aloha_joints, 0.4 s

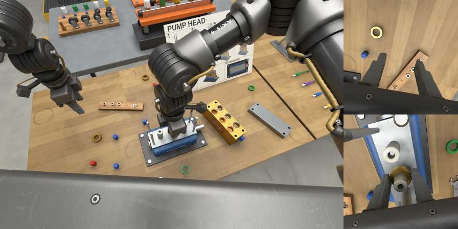R joints 101 -8 -112 117 -65 -1 100, 352 13 101, 1 0 -100, -92 -39 -1, 35. L joints 112 52 -121 129 -72 2 96, 411 341 150, 0 0 -100, 92 39 0, 49. Torso joints 742. Base. Head 3 60. Camera 117 4 621, 50 2 -87, 5 -100 0
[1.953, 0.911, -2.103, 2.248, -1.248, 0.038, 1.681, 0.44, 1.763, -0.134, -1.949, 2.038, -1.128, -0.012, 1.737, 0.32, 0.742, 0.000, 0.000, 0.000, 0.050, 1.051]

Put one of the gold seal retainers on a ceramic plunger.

[1.953, 0.911, -2.103, 2.248, -1.248, 0.038, 1.681, 0.44, 1.740, -0.139, -1.966, 2.024, -1.123, -0.034, 1.726, 0.00, 0.742, 0.000, 0.000, 0.001, 0.049, 1.051]
